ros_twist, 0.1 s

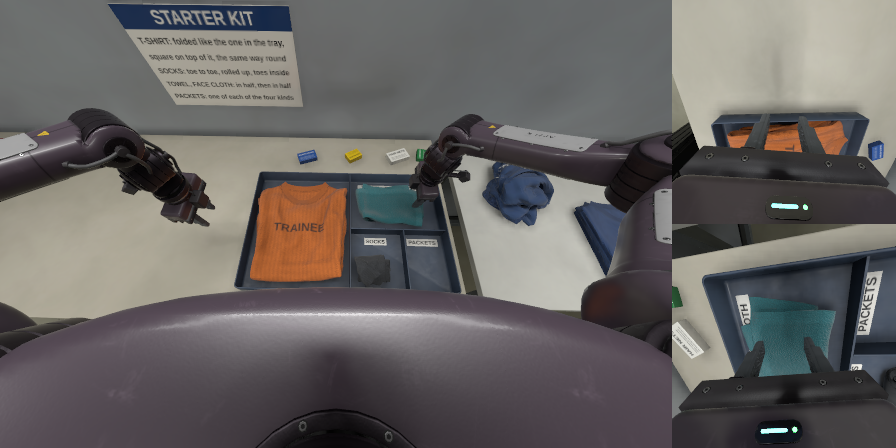R 541 -265 89, 14 0 -99, -99 4 -14, 56. L 418 354 181, 9 1 -100, 99 -10 9, 40. Base. Head 0 63. Camera 119 1 717, 45 0 -89, 0 -100 0

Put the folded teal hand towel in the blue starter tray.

right_twist: {linear: {x: 0.087, y: -0.107, z: -0.011}, angular: {x: 0.00, y: 0.24, z: 0.00}}
right_gripper: {position: 0.039}
left_twist: {linear: {x: 0.000, y: 0.000, z: 0.000}, angular: {x: 0.00, y: 0.00, z: 0.00}}
left_gripper: {position: 0.040}
cmd_vel: {linear: {x: 0.000, y: 0.000}, angular: {z: 0.00}}
head: {pan: 0.00, tilt: 0.00}
